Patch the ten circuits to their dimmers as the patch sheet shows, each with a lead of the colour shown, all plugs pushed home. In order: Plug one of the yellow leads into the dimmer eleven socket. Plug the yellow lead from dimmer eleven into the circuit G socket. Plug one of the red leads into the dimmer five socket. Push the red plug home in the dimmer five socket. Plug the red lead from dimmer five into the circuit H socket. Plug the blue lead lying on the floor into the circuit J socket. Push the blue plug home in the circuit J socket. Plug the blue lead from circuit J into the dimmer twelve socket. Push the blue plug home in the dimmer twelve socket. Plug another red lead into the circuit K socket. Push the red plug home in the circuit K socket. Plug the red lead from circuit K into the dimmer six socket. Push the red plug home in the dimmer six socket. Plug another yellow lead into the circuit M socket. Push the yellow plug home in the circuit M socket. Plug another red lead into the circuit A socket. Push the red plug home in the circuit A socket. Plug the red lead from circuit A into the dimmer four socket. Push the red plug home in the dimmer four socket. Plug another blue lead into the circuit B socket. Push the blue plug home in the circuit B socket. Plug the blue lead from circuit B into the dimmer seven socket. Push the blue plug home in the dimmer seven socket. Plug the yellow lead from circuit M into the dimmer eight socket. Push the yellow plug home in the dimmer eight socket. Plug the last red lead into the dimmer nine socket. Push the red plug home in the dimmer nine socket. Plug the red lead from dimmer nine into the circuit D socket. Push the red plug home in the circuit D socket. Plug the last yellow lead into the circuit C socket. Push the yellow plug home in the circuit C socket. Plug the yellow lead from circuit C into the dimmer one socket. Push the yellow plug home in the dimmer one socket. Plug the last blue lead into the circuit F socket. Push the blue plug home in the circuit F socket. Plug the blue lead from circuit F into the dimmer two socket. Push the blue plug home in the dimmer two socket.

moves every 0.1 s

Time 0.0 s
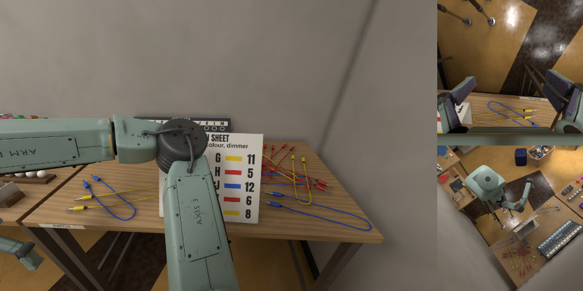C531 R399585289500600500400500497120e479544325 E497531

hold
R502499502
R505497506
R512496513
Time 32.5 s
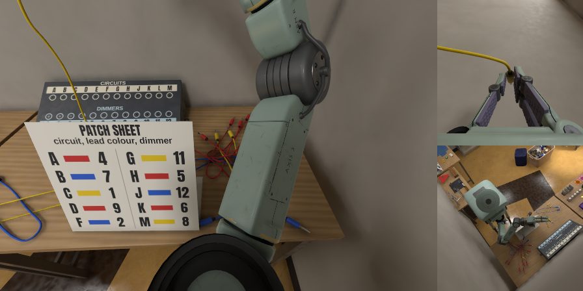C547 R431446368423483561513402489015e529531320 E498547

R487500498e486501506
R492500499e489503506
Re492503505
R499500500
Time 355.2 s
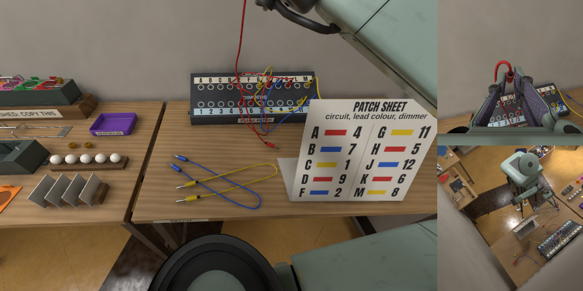C547 R521499358512508599598516487015e580542258 E498547

B499535500
B500534500
B500531500
B500530500
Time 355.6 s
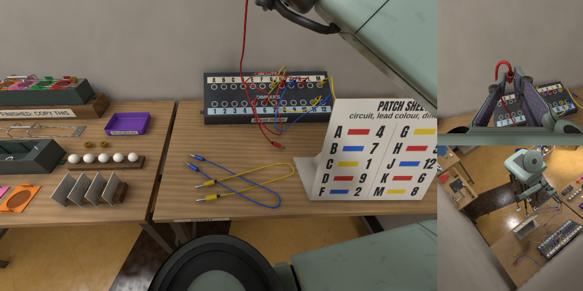C547 R521499358512508599598516487015e582542258 E498547

B500528500
B500526501
B499523501
B499520500
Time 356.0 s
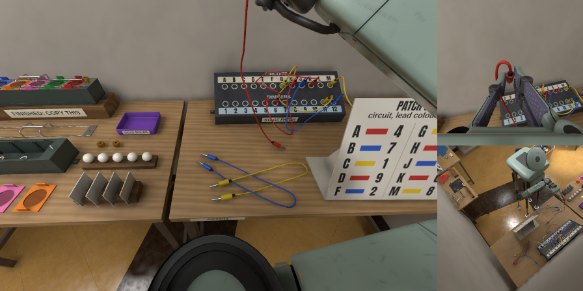C547 R521499358512508599598516487015e581542259 E498547

B500518499
B500516500
B500513500
B500510500
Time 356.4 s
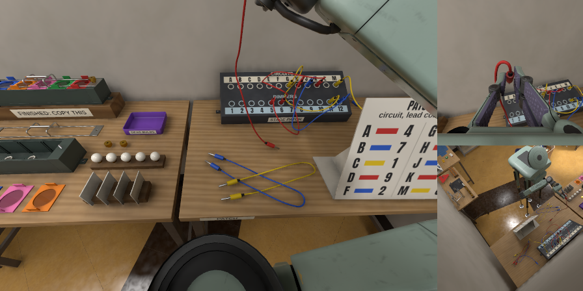C547 R521499358512508599598516487015e581542259 E498547

B500507500
B500505500
hold
hold
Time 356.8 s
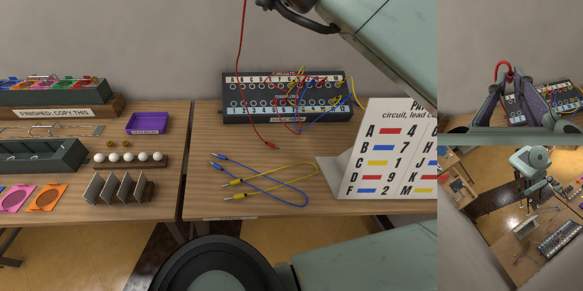C547 R521499358512508599598516487015e580542259 E498547

hold
R497504502499499500500
R493509504498499500500
R487517508496498501500
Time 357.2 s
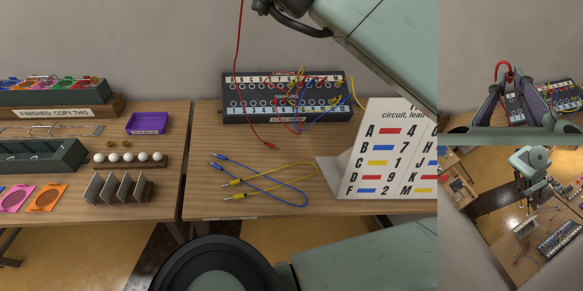C547 R519502359510510599598516488015e580542259 E498547

R482525513494498502500
R480534520493500506500
R481541526493503510500
R484544531494505512500
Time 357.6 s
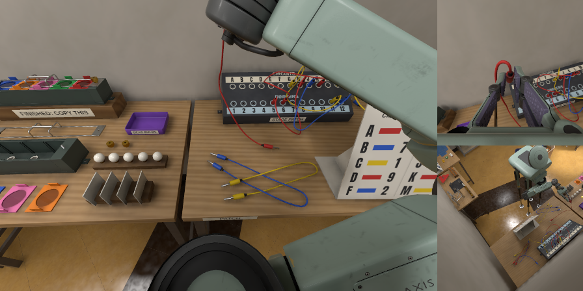C547 R511518369510521597596525485015e578541268 E498547

R488546535496506514500
R495544538500508513500
R500542541502509510500
R505540541500509502500
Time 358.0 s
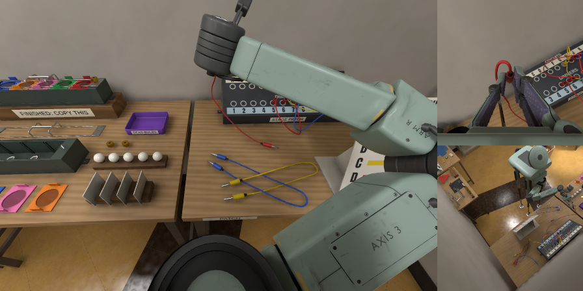C547 R509537386518524595588540473015e575544282 E498547

R509541542498509494500e486499527
R511538540496509489500e483493525
R511535535496508488500
R509529527496504493500
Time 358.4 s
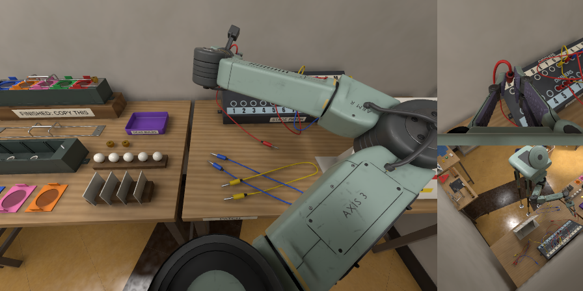C547 R513551401532525591588527462015e568543294 E498547

R507525520496501498500
R504518513497500500500
R502512507498500501500
R500507503498500501500
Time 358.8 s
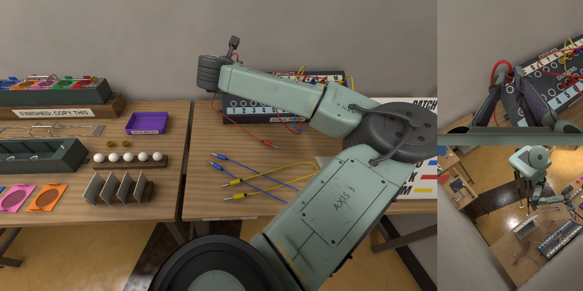C547 R515560408533529590588524460015e567547298 E498547

R500503502
R500501501
hold
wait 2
R500503502
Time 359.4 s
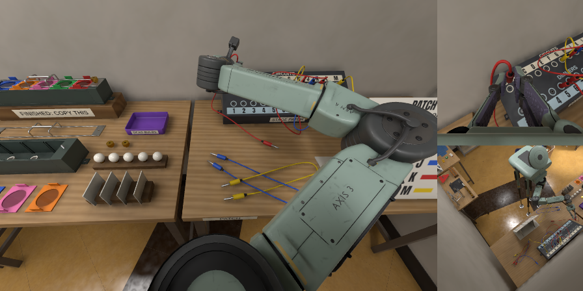C547 R515561408533530590588524459015e567547299 E498547

R500507505499500500500
R500511508499500499500
R500515509
R500519511499500499500e496506508
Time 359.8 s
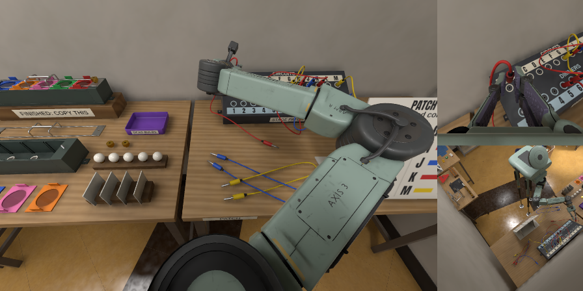C547 R515566411534530589588523459015e566549301 E498547

R500521513e495506509
R500521513
R500520511
R500515509
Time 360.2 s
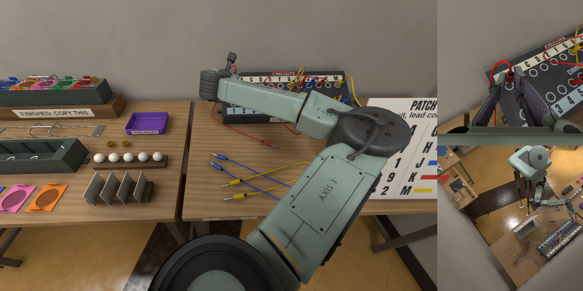C547 R515575417534531589588522459015e564553305 E498547

R499512507
R499509505
R500509505
R500510506
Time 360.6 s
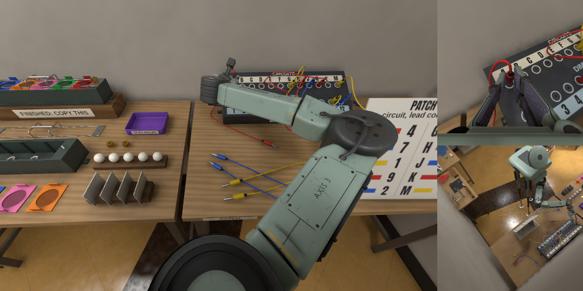C547 R515579420534531589588522459015e564556307 E498547

R500513506
R500514506
R501514506
R501510505
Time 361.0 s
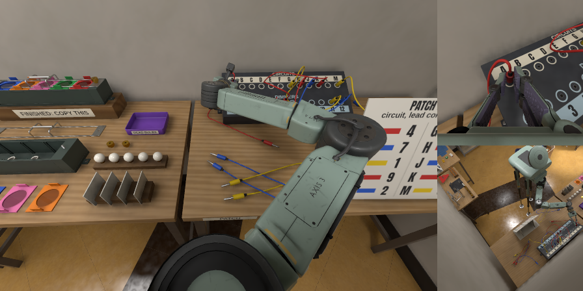C547 R515583422534530589588522459015e563560309 E498547

R501509503
hold
R501508503
hold
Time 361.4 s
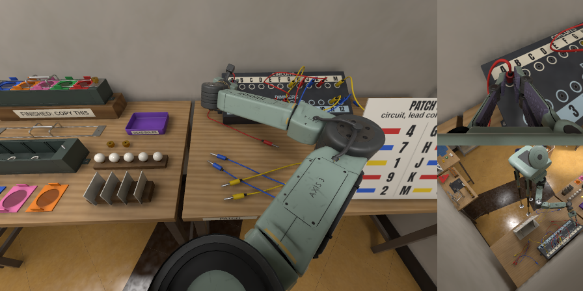C547 R515584422534529590589522459015e563560309 E498547

R501505502e498497501
R501502501e498494500
R500500500
R500500499499501500510
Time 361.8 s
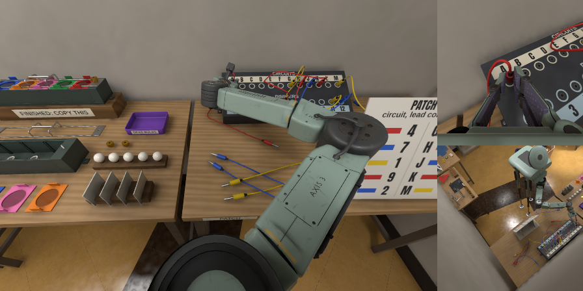C547 R515583422534530589588522459015e563559308 E498547

R500499499499501500507
hold
hold
R501498500
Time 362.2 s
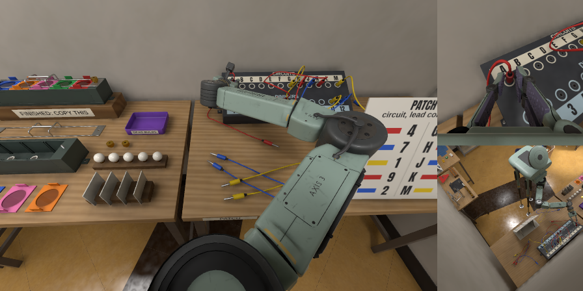C547 R515583422535531589588522458022e562558309 E498547

R502491499
R503482498
R503479497
R503480497
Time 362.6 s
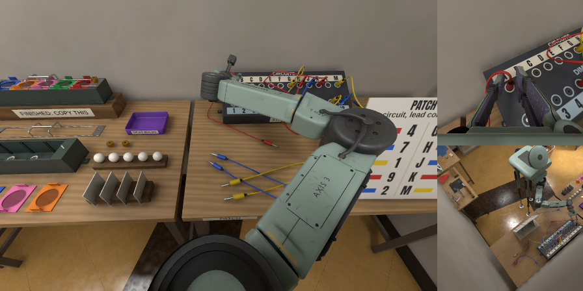C547 R516576421534531589588522458022e563555307 E498547

R502487498
hold
hold
R500499500501500500488
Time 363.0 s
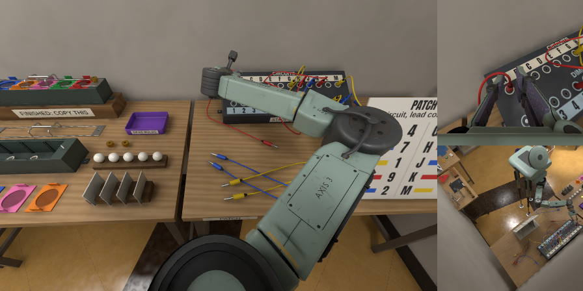C547 R517574420535531588588522458022e563554306 E498547

hold
hold
hold
hold
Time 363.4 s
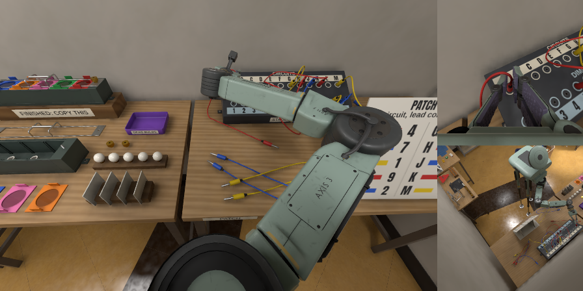C547 R517574420534531589588522458010e563554306 E498547

R500502501
R500506502
R501510504
R501512506e499502502
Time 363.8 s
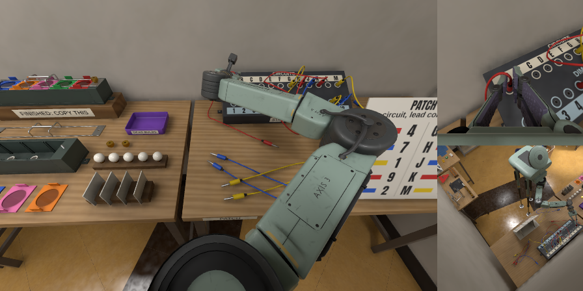C547 R517576422535530589588522458010e563556307 E498547

R500513506e498502503
R500517509e499508504
R501518510
R501516508
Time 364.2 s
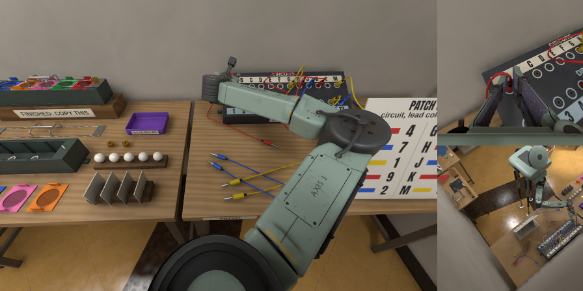C547 R517579423535529589588522458009e562557309 E498547

R501517508
R500517509498499501500
hold
hold
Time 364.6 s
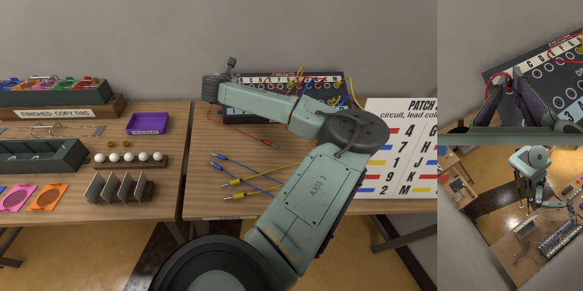C547 R517579424535529589588522458010e562557309 E498547

R501510505
R501505502
R500502501
R500501501499500501519
